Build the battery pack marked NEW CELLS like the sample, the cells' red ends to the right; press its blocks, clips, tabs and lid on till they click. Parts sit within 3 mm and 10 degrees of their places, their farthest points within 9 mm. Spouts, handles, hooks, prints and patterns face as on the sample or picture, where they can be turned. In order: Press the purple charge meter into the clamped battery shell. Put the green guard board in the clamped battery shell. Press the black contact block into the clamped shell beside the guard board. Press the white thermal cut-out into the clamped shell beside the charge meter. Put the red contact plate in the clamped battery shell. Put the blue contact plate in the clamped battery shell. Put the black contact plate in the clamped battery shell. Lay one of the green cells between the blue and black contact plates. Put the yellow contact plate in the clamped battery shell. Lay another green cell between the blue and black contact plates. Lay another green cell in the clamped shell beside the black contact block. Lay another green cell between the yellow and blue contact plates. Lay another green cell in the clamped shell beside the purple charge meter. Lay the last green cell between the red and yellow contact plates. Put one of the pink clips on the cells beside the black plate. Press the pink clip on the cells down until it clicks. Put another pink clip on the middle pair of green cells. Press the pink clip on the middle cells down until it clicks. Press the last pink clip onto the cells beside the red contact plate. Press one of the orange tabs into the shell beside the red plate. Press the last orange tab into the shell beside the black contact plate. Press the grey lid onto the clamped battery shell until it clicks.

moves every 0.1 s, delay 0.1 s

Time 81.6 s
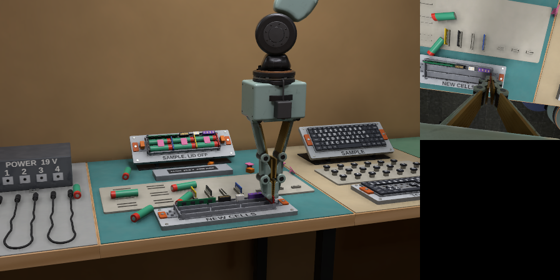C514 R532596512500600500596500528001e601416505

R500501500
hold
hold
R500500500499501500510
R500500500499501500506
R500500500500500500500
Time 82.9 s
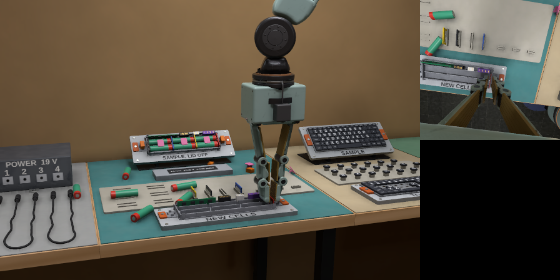C514 R532596512500600500596500528012e601416505

R491483514
R482484528
R474490539
R471497543
R473504540
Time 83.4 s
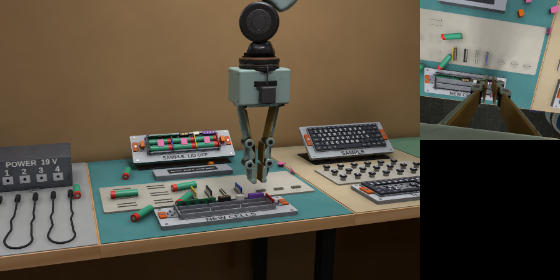C514 R522589526501600499596499528012e600418514

R479505533
R487507520
R494508509
R498506503
hold
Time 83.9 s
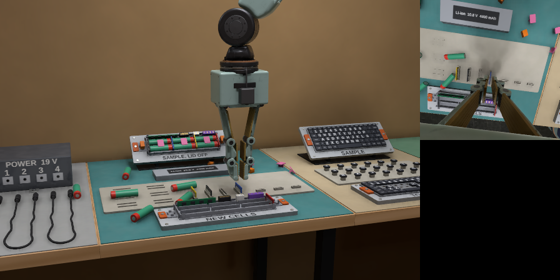C514 R515593536501600499596499528012e595423519

R500500500
hold
hold
hold
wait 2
R500506500500500500504
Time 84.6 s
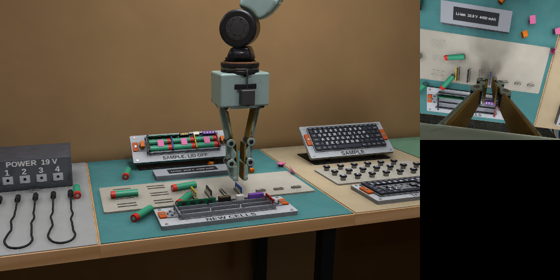C514 R515593536500600500596500528012e595422519

R500512499
R500515499
R501512500
R500507500
hold
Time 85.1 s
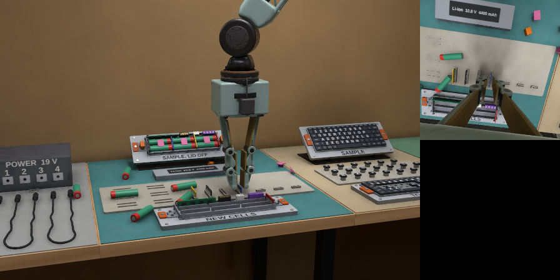C514 R515598536500600500596500528016e592425520

hold
hold
R500500500500500501484
hold
R501500500500500500500
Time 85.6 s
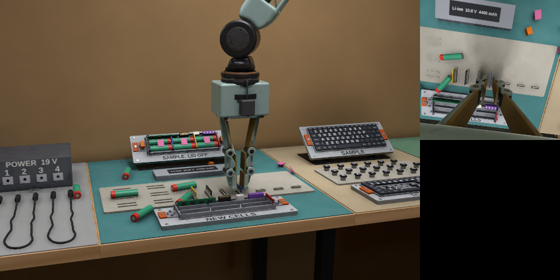C514 R515598536499600500596501528015e592425520

hold
hold
hold
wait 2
R500494500
R499487499
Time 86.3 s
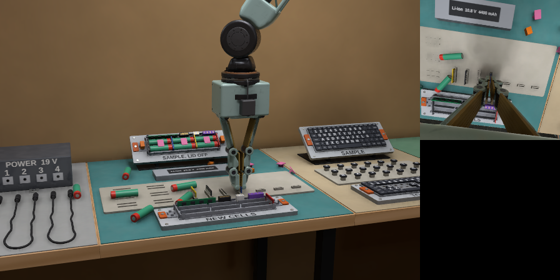C514 R515598536500600500596500528001e592425519

R494478490
R488476478
R482480463
R476490454
R474498450
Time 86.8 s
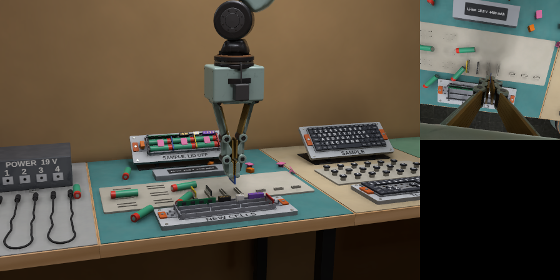C514 R508588522500600501596500527001e594422510

R475501452
R479503459
R484506467
R490508480
R495507490
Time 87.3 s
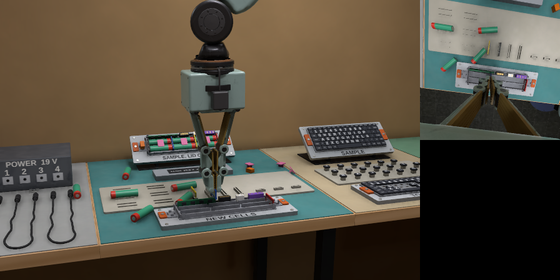C514 R499590503501600501596499528001e587427500

R498505498
hold
hold
R500500500
hold
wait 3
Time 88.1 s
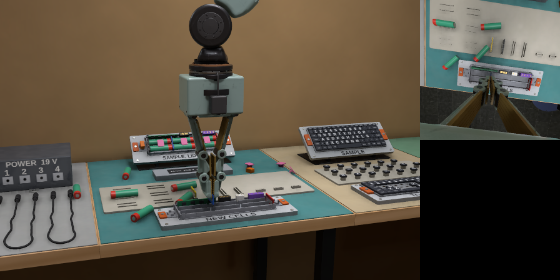C514 R498591502500600500596500528001e587428500

R500502500
R500503500
R500505500
R500506500
R500508500
R500507500
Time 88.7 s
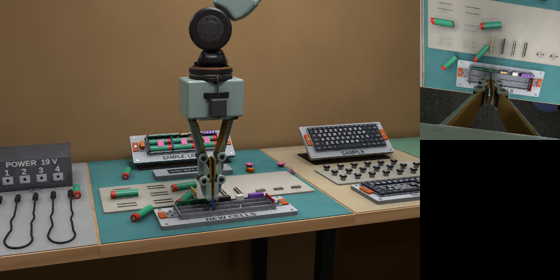C514 R498593502500600500596500528001e585429500

R500504499
R501502498
R501505499
R500509500
hold
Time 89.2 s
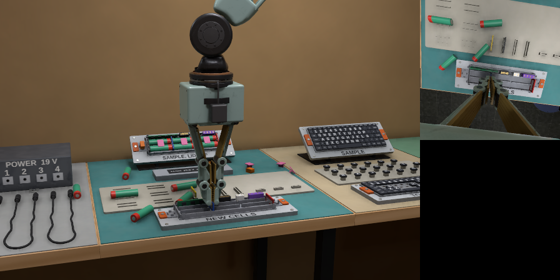C514 R498596502500600500596500528001e584430500

R500502500
hold
hold
R500500500500500500510
R500500500500500500506
hold
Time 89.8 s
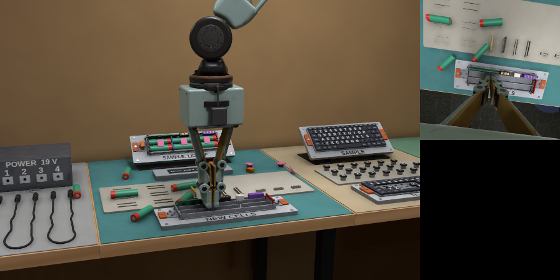C514 R498597502500600500596500528007e584430500

hold
hold
hold
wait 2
R500494500500500500504
R500487503
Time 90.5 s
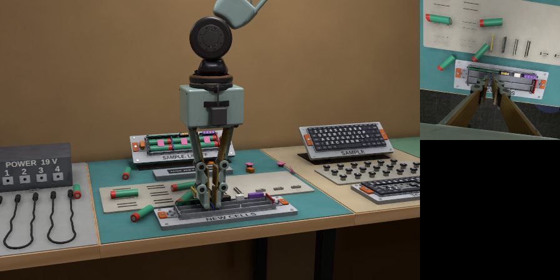C514 R498595502500600500596500528012e584430500

R500483516
R499484533
R498490547
R498496551
R498502547
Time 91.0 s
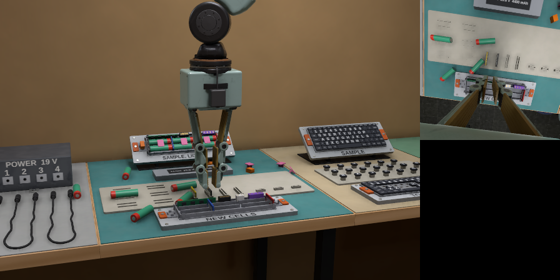C514 R498589520500600500596500528016e587428510

R499505538
R499508523501500500500
R499508511
R499505503
hold
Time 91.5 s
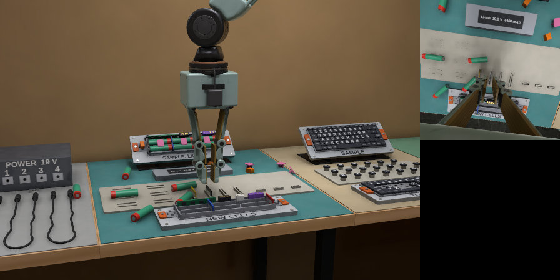C514 R497592531500600499596500528016e585431516

hold
hold
hold
hold
hold
R500506500
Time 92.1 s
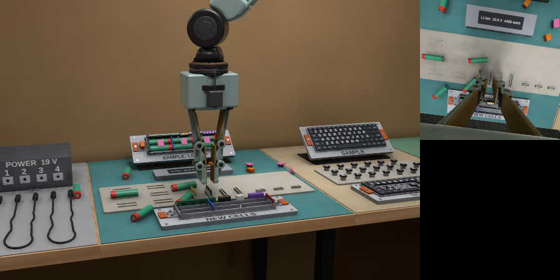C514 R497592531500600500596500528016e585431516

R500512500
R500515500
R500512500
R500507500
hold
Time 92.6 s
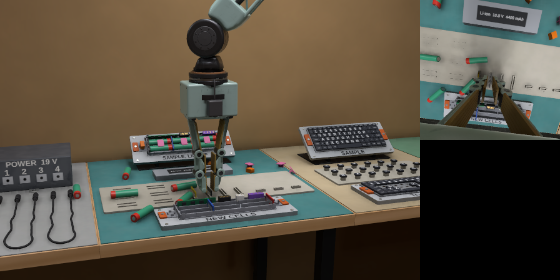C514 R497598531500600500596500528016e582433516

hold
R500499500500500500484
hold
R500500500
hold
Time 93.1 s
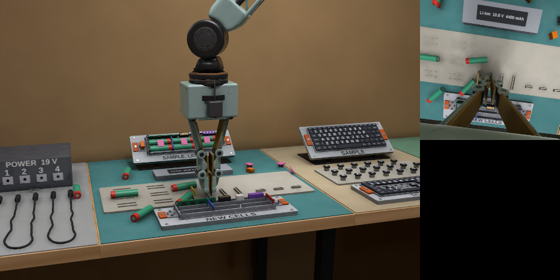C514 R497598531500600500596500528002e582433516

hold
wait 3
R500494500
R499487498
R495479490
R490476479
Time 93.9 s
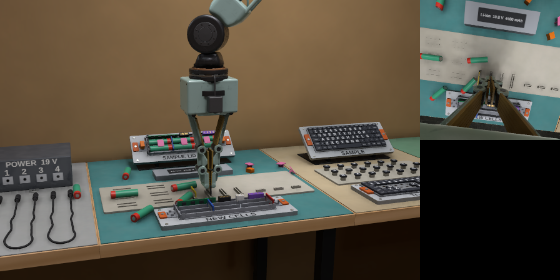C514 R496593529499600500596501528001e585431515

R484481465
R479489455
R476497450
R477501452
R480504459
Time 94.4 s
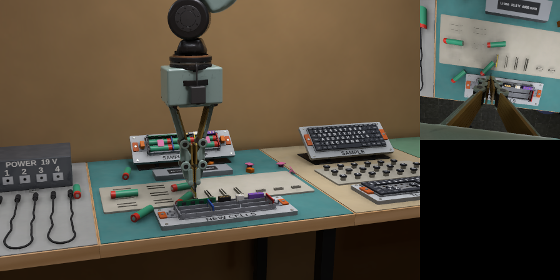C514 R486588507501600501596499528001e580434502

R485506468
R491507481
R496508491
R499504498
hold
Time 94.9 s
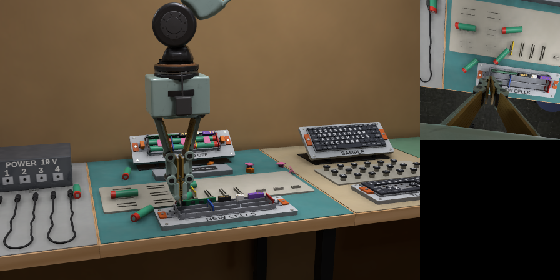C514 R481591497500600500596500528001e577437497

hold
R500500500
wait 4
R500502501
R500503501
R499505501
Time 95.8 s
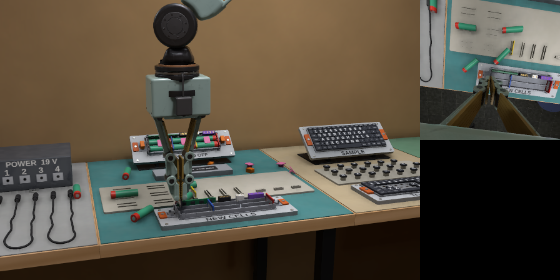C514 R481591497500600500596500528001e577437497

R500507500
R500508500
R500507499
R500504499
R501504499
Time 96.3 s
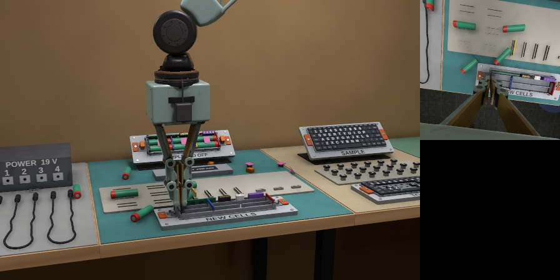C514 R481594497500600500596500528001e575439497

R500506499
R500510500
R500507500
R500501500
hold
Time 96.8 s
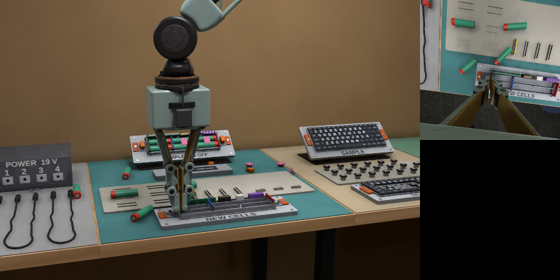C514 R481596497500600500596500528001e575440497

hold
R500500500500500500510
R500500500500500500506
hold
hold
hold
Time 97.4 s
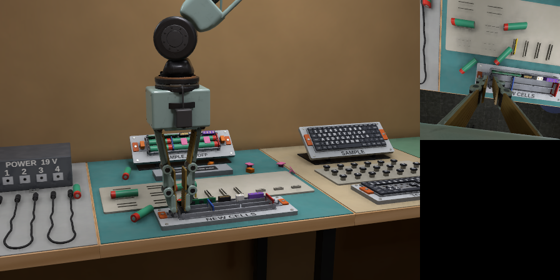C514 R481597497500600500596500528012e575440497

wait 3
R500494500
R500488502500502500500
R501484513500510500500
R501487526500521500500
R502493534499530500500
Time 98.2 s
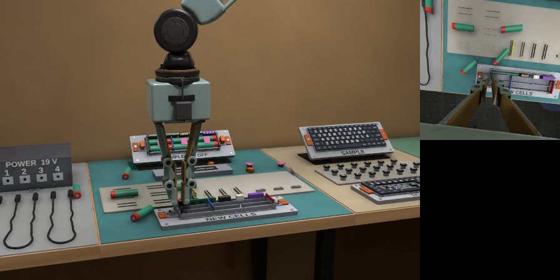C514 R482591503500600500599500513012e577437500

R503498534500533500500
R503502532500530500500
R502503527500524500500
R501506518501514500500
R500507509501506500500
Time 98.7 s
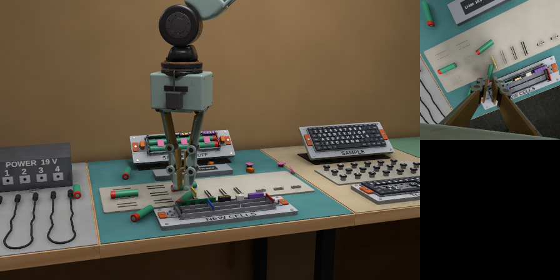C514 R483591517500600499594500467012e578437509

R500505503
hold
hold
hold
R500500500500500500514
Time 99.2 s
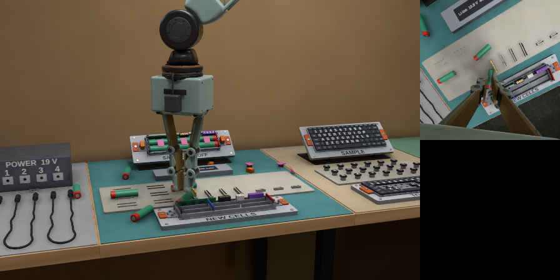C514 R483593519500600500593500464012e577438509

hold
hold
hold
hold
hold
R500506499
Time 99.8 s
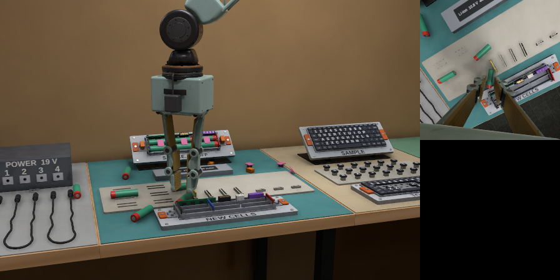C514 R483593519500600500593500464026e577438509

R500512499
R500515500
R500512500
R500507500
hold
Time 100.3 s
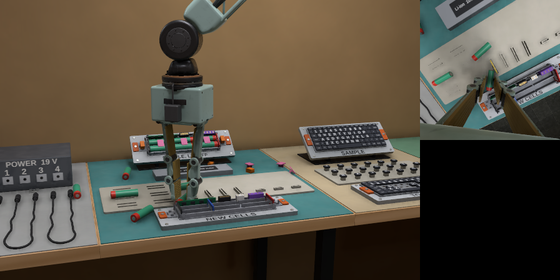C514 R483599518500600500593500464026e575441509

hold
hold
hold
R500500500500500500484
hold
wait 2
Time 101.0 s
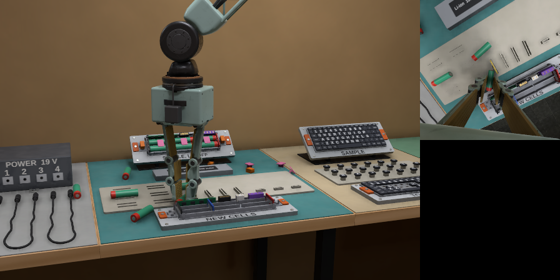C514 R483599518500600500593500464017e575440509

hold
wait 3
R500495500500499500500
R500489500500496499500
R500485499500487498500
R500487497500476496500
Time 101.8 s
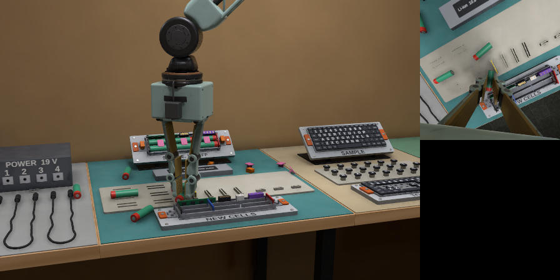C514 R483595518501600500596499473016e576439509

R501488495500467494500
R501489494500462493500
R502491492501460493500
R502493490502460494500
R503495488503460494500
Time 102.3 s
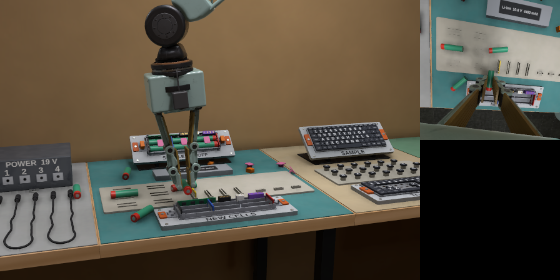C514 R483590514510599504591489540016e574441505

R504497488504460495500
R504499488504460495500
R505499487505460496500
R505500487506460497500
R506500487506460498500
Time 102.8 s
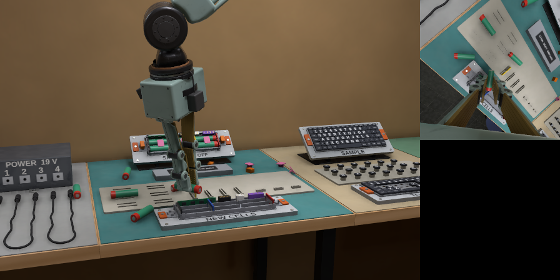C514 R486589508509597520539478589016e575439494

R506501487506461499500
R507501486506463499500
R506501487505469500500
R506502489503476501500
R504505493502485500500
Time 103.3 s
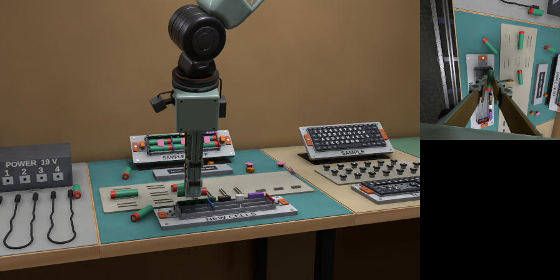C514 R489590501493595531480468593016e583432485

R503505496500493500500
R500505499500498499500
hold
hold
hold
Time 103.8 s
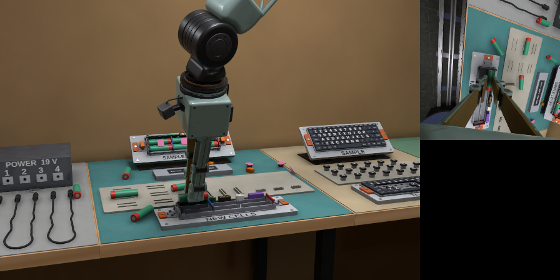C514 R489591501491595531474467591016e583432484

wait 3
R501501500
R501503500
R500506500
R500509500
R500510500
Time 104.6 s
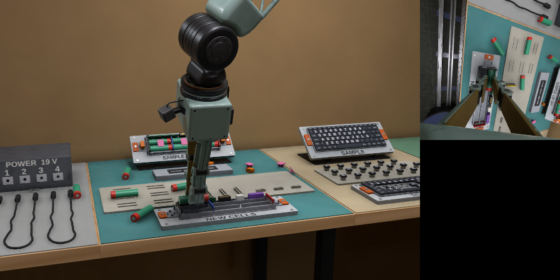C514 R490595501492595531474467591016e582433484

R500509500
R500505500
hold
hold
R500500500500500500510
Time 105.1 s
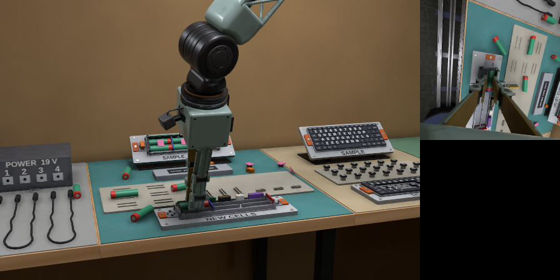C514 R490596501491595531474467591016e581434484

R500500500500500500504
hold
hold
hold
hold
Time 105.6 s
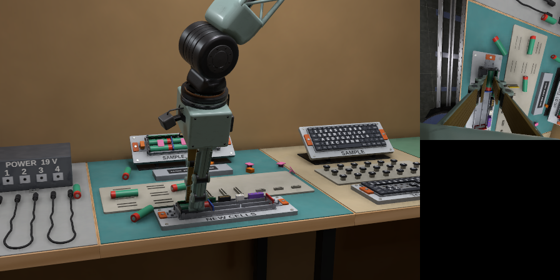C514 R490596501491595531474467591021e581434484

R500494500
R500488503498500500500
R499484514491500498500
R498485526484500495500
R497490531481495494500
R497495529482489494500
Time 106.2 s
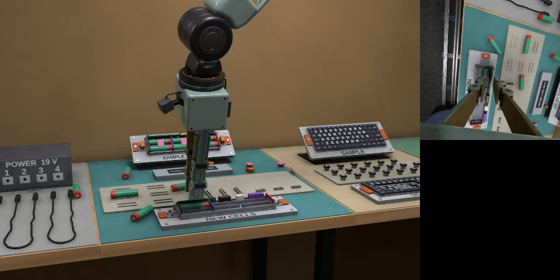C514 R489590508495598518472482594021e583431497

R498498527485484495500
R498500521491475496500
R499501515496466499500
R500501512500461500500
R500500512501460501500
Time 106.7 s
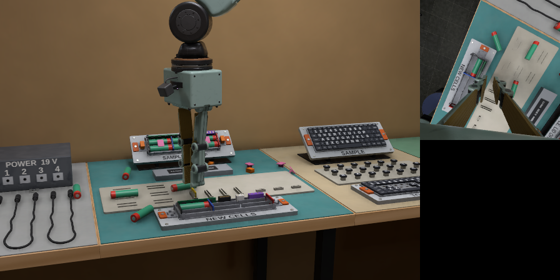C514 R488589519500600499433501574021e582433510

R499500510501460500500
R499501511500460500500
R499502511500461500500
R500502512500462500500
R500503510500466500500
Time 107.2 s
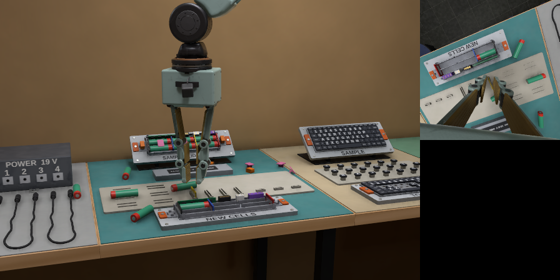C514 R488590525500600499400500509021e581434513

R500504509500472500500
R500505506501482500500
R500506504501491501500
R500505502
R500502501500499500500
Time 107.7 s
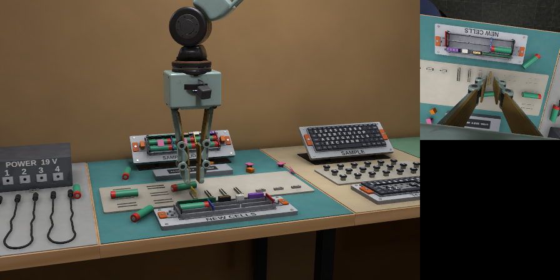C514 R488592528500600500404500472021e580435515

hold
R500500500
hold
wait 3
R500506500500500500495
R500512500
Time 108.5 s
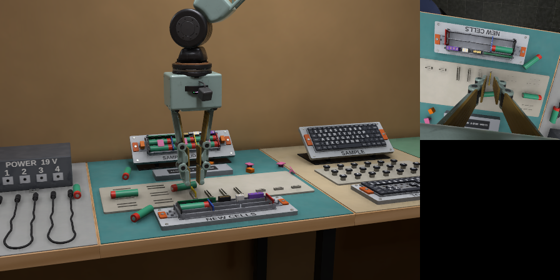C514 R488593528500600500404500472021e580436515

R500515501
R500511501
R499506500
hold
R500500500
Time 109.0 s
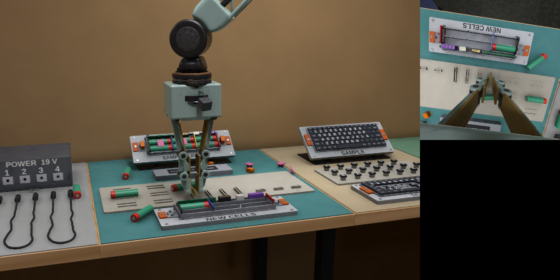C514 R488598528500600500404500472016e577438515

hold
R500500500500501500484
hold
R500500500500500500500
hold
hold
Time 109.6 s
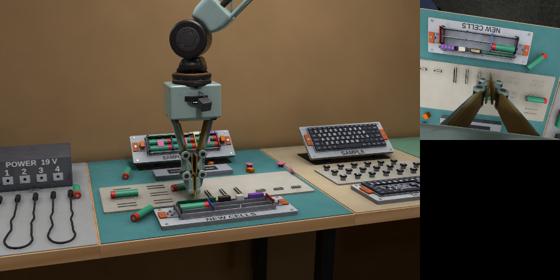C514 R488598529500600500404500473002e577438515

hold
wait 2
R500495500
R501488499
R508479494
R516475487
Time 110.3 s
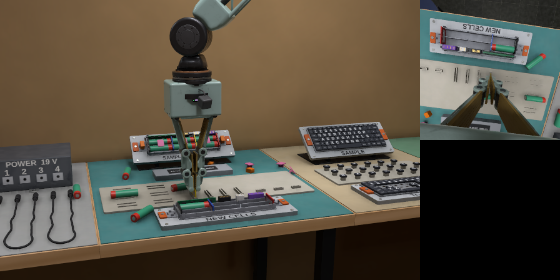C514 R488595528500600500404500473001e580435514

R528479477
R536488470
R540496467
R540499468
R534503473
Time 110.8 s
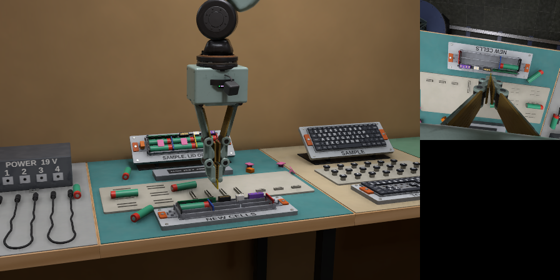C514 R505587515498600501404498473001e594422505

R526505479
R515508487
R507508494
R502505499
hold
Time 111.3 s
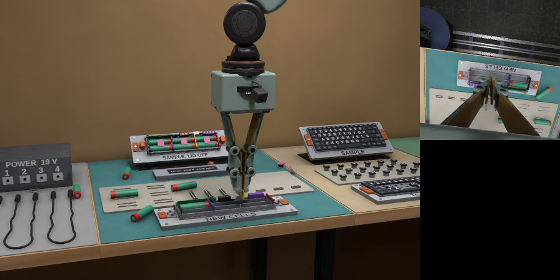C514 R515591507500600500404500472001e596420502

hold
hold
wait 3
R500502501
R500504501
R500506501
